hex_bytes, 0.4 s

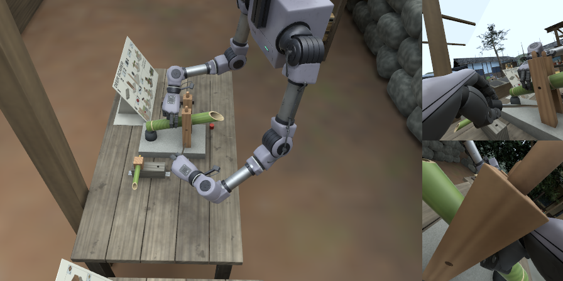R -116 1166 1088, -3 99 -13, -6 -13 -99, 44, tips 16 15 125, 23 73 125, 5 74 125, -12 43 56, -28 40 51. L -77 1134 842, -26 68 69, 74 60 -31, 15, tips 14 -30 124, 22 -61 125, 5 -61 125, -12 -42 56, -28 -39 51. Base. Camera 1327, 4 76 64, 100 -5 0

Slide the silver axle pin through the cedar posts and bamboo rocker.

800800800800800800B2C7EA8008008008008008008008008008008008008008008428C983F97999D51CFDB800800800800800800800800800800800800800800800800800800
